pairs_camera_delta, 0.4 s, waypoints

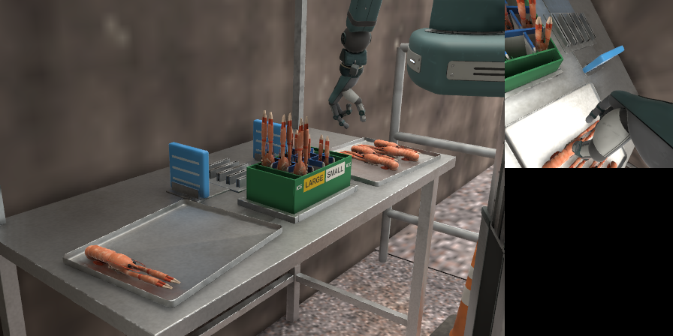R 290 -135 1573, 49 85 20, -74 29 61, 25, tips 15 19 124, 15 74 126, 6 43 74. Base. Camera 522, 0 -95 -32

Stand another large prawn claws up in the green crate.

position x=+20 y=-6 z=+51 rotation rx=+7.9 ry=+22.7 rz=+17.1 grip=+1 thumb thumb_x=+0 thumb_y=+0 thumb_z=+0 middle middle_x=+0 middle_y=+0 middle_z=+0 | base forward=+0 left=+0 turn_left=+0.0
